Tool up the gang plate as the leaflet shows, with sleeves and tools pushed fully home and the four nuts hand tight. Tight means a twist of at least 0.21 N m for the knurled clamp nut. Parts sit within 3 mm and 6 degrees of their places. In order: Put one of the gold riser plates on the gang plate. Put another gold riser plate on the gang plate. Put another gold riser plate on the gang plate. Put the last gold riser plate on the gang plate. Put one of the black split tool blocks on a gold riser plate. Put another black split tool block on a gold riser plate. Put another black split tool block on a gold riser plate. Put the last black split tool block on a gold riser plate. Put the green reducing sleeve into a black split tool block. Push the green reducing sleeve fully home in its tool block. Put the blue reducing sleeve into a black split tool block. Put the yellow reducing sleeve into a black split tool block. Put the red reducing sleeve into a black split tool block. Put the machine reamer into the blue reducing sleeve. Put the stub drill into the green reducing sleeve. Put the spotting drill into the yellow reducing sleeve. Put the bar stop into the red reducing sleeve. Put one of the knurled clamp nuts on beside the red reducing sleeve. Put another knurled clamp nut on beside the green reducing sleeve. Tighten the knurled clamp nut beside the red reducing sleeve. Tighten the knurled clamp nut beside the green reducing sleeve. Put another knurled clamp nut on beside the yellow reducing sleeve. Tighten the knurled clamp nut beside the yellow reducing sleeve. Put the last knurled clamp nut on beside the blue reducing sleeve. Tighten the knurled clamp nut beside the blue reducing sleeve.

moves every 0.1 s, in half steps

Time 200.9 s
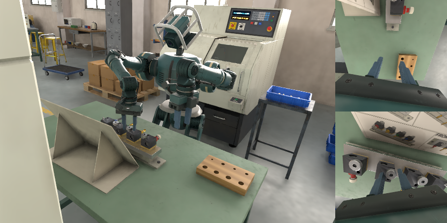C524 R461627481501600500400501503036e434563550 L519598441500600500571500571046e567566494

R500500500500386498500
R500500500498386500500
R502500500498388500500e496508499
R502500498500388500500
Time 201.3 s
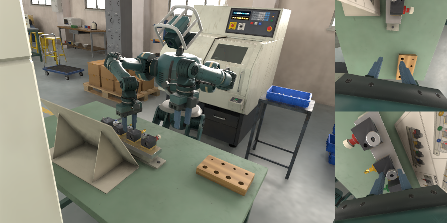C524 R461627481502600500433501426036e432566550 L519598441500600500571500571046e567566494

R500500498500388500500
R500500500500386500500
R500500502500386500500
R500500500500386498500
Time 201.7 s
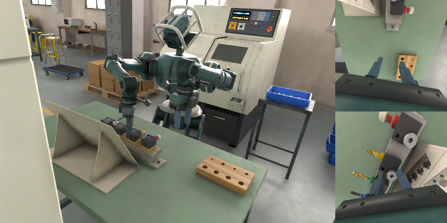C524 R461627481501600500513500401036e431569550 L519598441500600500571500571046e567566494

R500500500500388498500e498504500
R500500500498388500500
R500500500498386500500
R500500500500388500500
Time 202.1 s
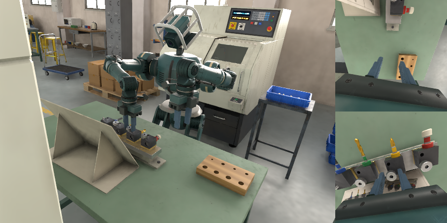C524 R461627481502600500577498437036e430570550 L519598441500600500571500571046e567566494

R500500498500386500500
R502500500500394500464
R500500500500434500500
R500500500500486500500
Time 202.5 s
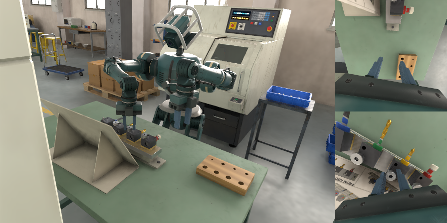C524 R461627481502600500599498513027e430572549 L519598441500600500571500571046e567566494

R504500501500544500500
R504500501500590500500
R504502501500612500500e504486501
R502502500500616500500
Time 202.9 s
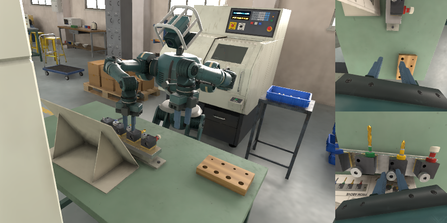C524 R461627481502600500591498459026e431570549 L519598441500600500571500571046e567566494

R502502500500614500500
R502502500502612500500
R500502500502612500500
R500502502502614500500
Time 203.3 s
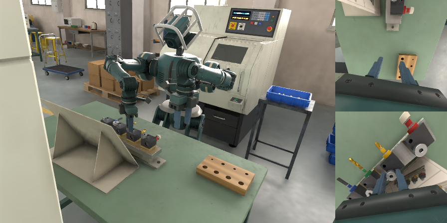C524 R461627481502600500528499404026e431569549 L519598441500600500571500571046e567566494

R500502502502614500500
R499502504502614500500e506484501
R499502504502614500500
R499502504502614500500
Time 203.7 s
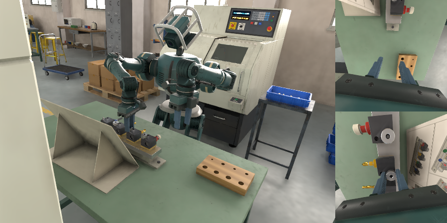C524 R461627481501600499445500417026e432566550 L519598441500600500571500571046e567566494

R499502506502614500500
R499502506502612498500
R501502506502612498500
R501502506502614498500
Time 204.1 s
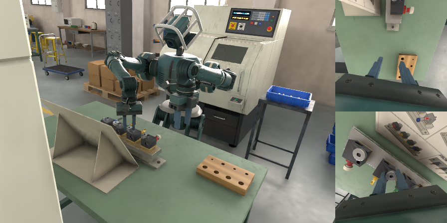C524 R461627480501600499401501488026e433564550 L519598441500600500571500571046e567566494

R501502506504614499500e510484500
R500502508504614499500
R500502508502614498500
R501504506502612498500
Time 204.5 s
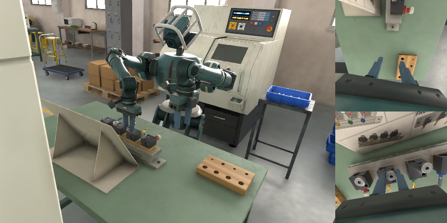C524 R461627481501600499420502560026e435560550 L519598441500600500571500571046e567566494

R503504507502612498500
R503504507502612498500
R503504507502614498500
R501504506502612498500e516482501
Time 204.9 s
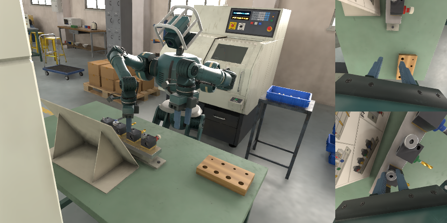C524 R461627481501600499493501600026e437557550 L519598441500600500571500571046e567566494

R501504504502614498500
R501504504502606500500
R501504504502566500500
hold
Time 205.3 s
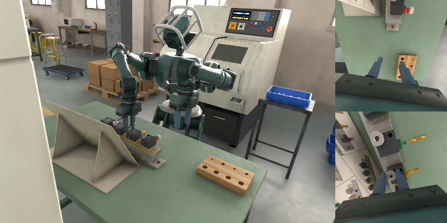C524 R461627481501600499568500573026e440554551 L519598441500600500571500571046e567566494

hold
hold
R502502502502452498514
R502502502502404498509
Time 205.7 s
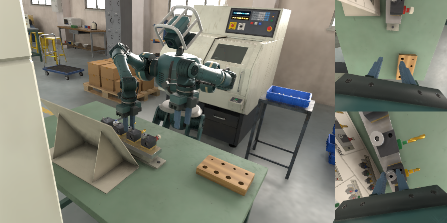C524 R461627481502600500559499581031e440555551 L519598441500600500571500571046e567566494

R500500500500386500500
R498500500500386500500
R500500500500388500500
R500500500500386498500
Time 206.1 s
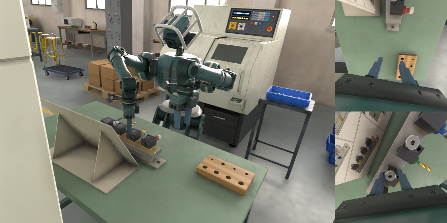C524 R461627481501600500476500597035e436559550 L519598441500600500571500571046e567566494

R500500500500386498500
R500500498498388500500
R502500500498386500500e494508499
R502500500500386500500
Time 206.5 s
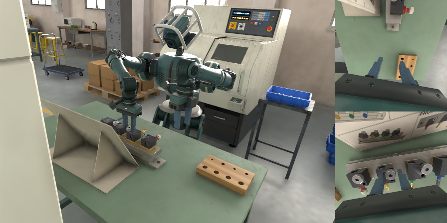C524 R461627481502600500411501545035e434562550 L519598441500600500571500571046e567566494

R500498500500388500500
R500500500498388500500
R500502500500386498500
R500500500500386498500
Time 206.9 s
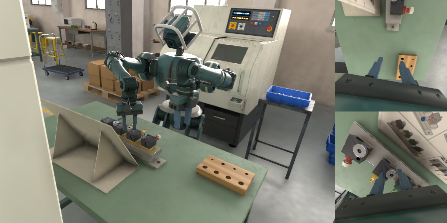C524 R461627481502600500408502461035e433565550 L519598441500600500571500571046e567566494

R500500498500386500500
R500500500498388500500e498502498
R502500500498386500500
R500498500500386500500
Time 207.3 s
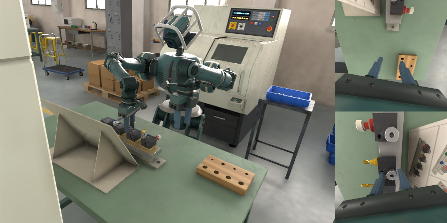C524 R461627481502600500470500405035e432567550 L519598441500600500571500571046e567566494

R500500500500388500500
R500500500500386500500
R500500500500388500500
R500500498500386500500
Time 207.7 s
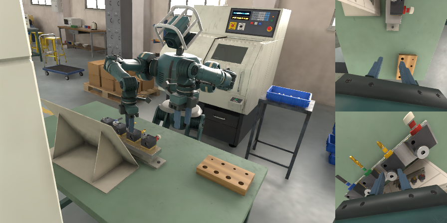C524 R461627481501600500544499410035e431569549 L519598441500600500571500571046e567566494

R500500500500386500500
R500500500500386500500
R502502500500388500500
R502500500500396500465
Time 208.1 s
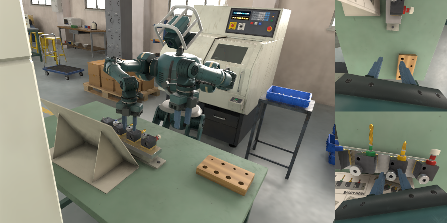C524 R461627481501600500599499485035e431572549 L519598441500600500571500571046e567566494

R500500500500434500500
R500500500500486500500
R504500499500544498500e504490499
R504500499500590498500
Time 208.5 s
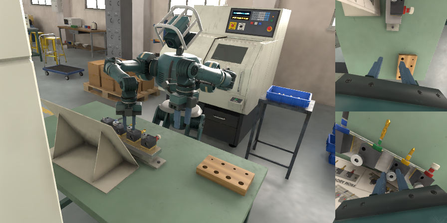C524 R461627482501600500600499499027e430572549 L519598441500600500571500571046e567566494

R504500499500610500500
R502500498500616500500
R502502500500616500500
R500502500500614500500
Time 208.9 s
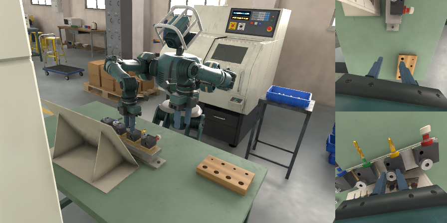C524 R461627481501600500565499424027e431570549 L519598441500600500571500571046e567566494

R500502500500612500500
R500502502500614500500
R500502502502614500500e506484501
R499502504502614500500
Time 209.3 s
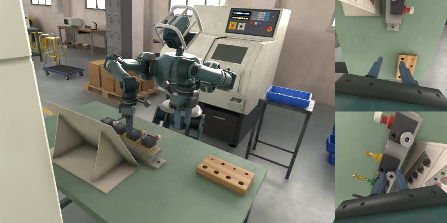C524 R461627481502600500484500401027e432568549 L519598441500600500571500571046e567566494

R499502504502612500500
R499502506502614500500
R499502506502614500500
R499502506502612500500
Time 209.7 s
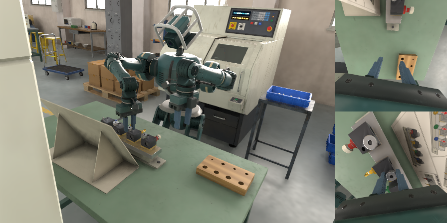C524 R461627480502600499415501447027e433565550 L519598441500600500571500571046e567566494

R499502508502614500500
R500502508502614498500e506484501
R500502508502614498500e508482501
R500502508504614499500
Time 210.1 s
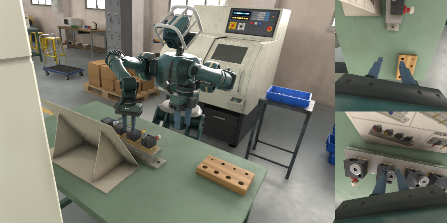C524 R461627480501600499402501520027e434562550 L519598441500600500571500571046e567566494

R502502509504612499500
R502502509502612498500
R502502509502614498500
R503502507502612498500
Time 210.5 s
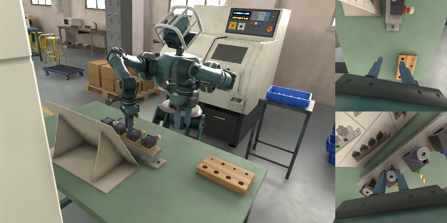C524 R461627481501600499462501593027e436559550 L519598441500600500571500571046e567566494

R503502507502612498500
R503504507502612498500e514482501
R503504505502614500500
R501504504502606500500
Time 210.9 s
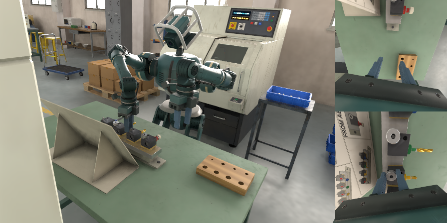C524 R461627481501600499535500594027e439556551 L519598441500600500571500571046e567566494

R501504504502566500500
hold
hold
hold
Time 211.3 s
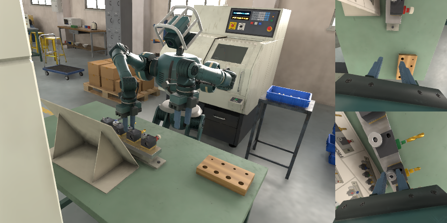C524 R461627481501600499569500572027e440554551 L519598441500600500571500571046e567566494

R502502502502452498514
R502502502502404498509
R500500500500388500500
R500500500500386500500
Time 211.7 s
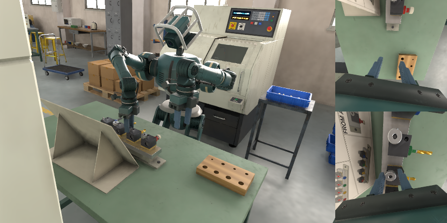C524 R461627481502600500519500598036e437557550 L519598441500600500571500571046e567566494

R502500500500386500500
R500500498500388498500
R500500500500386498500
R500500500498386500500
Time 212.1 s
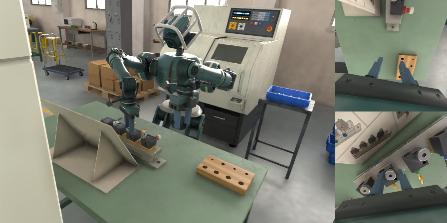C524 R461627481502600500438501578036e435561550 L519598441500600500571500571046e567566494

R502500500498386500500e494508501
R502500500500386500500
R500500500500388500500
R500500500500388498500
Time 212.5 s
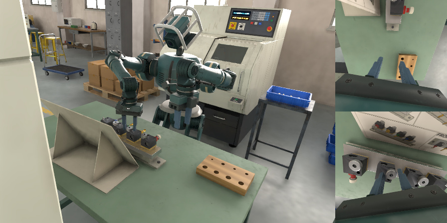C524 R461627481501600500400501504036e433564550 L519598441500600500571500571046e567566494

R500500500500386498500
R500500498498386500500
R500500500498386500500
R500500500500386500500e498504500
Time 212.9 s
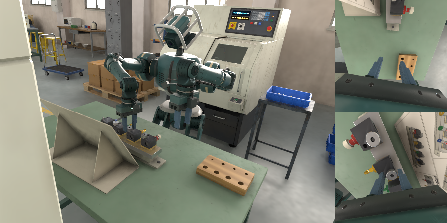C524 R461627481502600500425501434036e432567550 L519598441500600500571500571046e567566494

R500500500500386500500
R502500500500388500500
R500500500500388500500
R500500498500386500500
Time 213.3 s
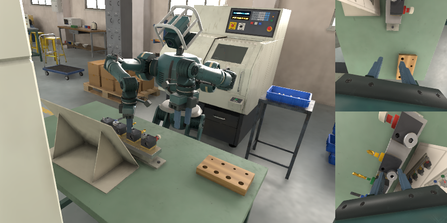C524 R461627481501600500502500400036e431569549 L519598441500600500571500571046e567566494

R500500500500386498500
R500500500500388498500
R500500500498388500500
R500500500498386500500
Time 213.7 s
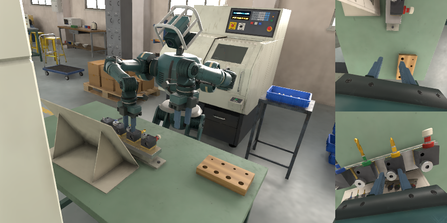C524 R461627481502600500584499445036e430571549 L519598441500600500571500571046e567566494

R502500500500386500500
R500500500500394500464
R502500500500434500500
R500500500500488500500e502494500
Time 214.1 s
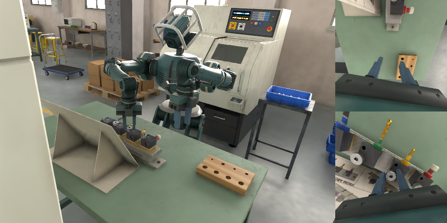C524 R461627481502600500599498513027e430573549 L519598441500600500571500571046e567566494

R504502499500546500500
R504502501500590500500
R504502501500610500500
R502502500500614500500
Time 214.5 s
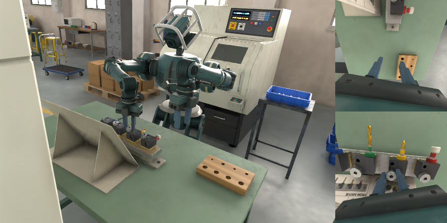C524 R461627481502600500591498460026e430571549 L519598441500600500571500571046e567566494

R502502500502616500500
R502502500502614500500e506488499
R502502500502612500500
R500502502502614500500
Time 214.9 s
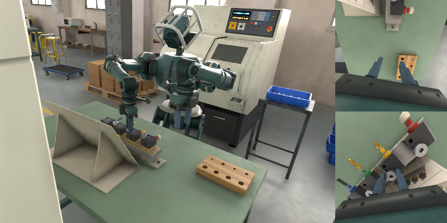C524 R461627481502600500527499404026e431569549 L519598441500600500571500571046e567566494

R500502502502614500500
R499502504502614500500
R499502504502612500500e506486501
R499502504502612500500
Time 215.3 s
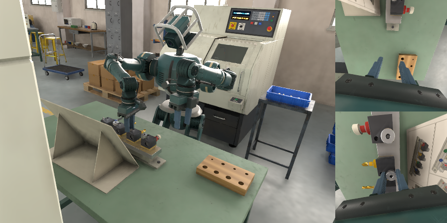C524 R461627481502600499445500417026e432567550 L519598441500600500571500571046e567566494

R499502506502612500500
R499502506502614498500
R501504506502614498500
R501504506504614499500
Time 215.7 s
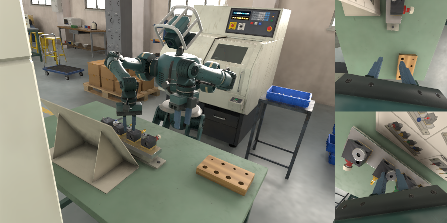C524 R461627480502600499403501477026e433564550 L519598441500600500571500571046e567566494

R500504508504614499500e510482500
R500504508502612500500e508482501
R501504506504612501500e508488501
R501504506504614499500
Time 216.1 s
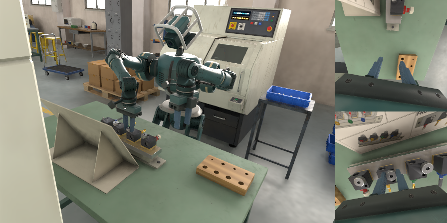C524 R461627481501600499426502568026e435561550 L519598441500600500571500571046e567566494

R503504507502614500500
R503504507502614500500
R503504507502614498500
R501504506502612498500
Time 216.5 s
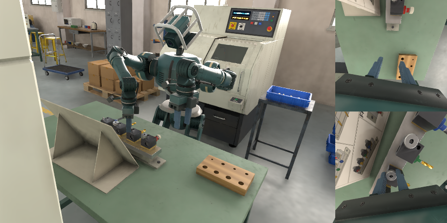C524 R461627481501600499505501600026e437558550 L519598441500600500571500571046e567566494

R501504504502612498500
R501504504502604500500e518484499
R501504504502566500500
hold
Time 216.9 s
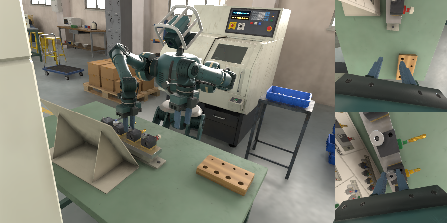C524 R461627481501600499566500575026e439555551 L519598441500600500571500571046e567566494

hold
R501504504502500500500
hold
hold
R502504502502450498515
